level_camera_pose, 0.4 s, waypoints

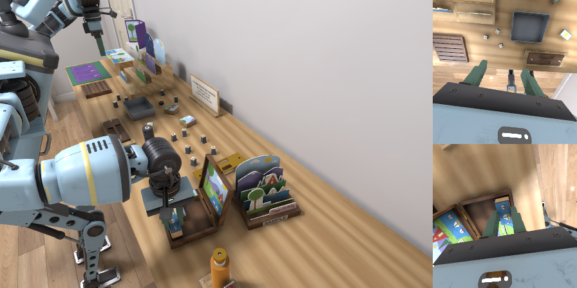R -129 548 418, 0 100 -1, -92 -1 -38, 26. L -507 322 1153, 0 100 0, 38 0 -92, 74. Base. Camera 605, -2 59 81, 100 4 0
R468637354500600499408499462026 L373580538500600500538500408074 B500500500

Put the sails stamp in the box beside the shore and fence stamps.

R467640355500600499408499461018 L373581538500600501537501407074
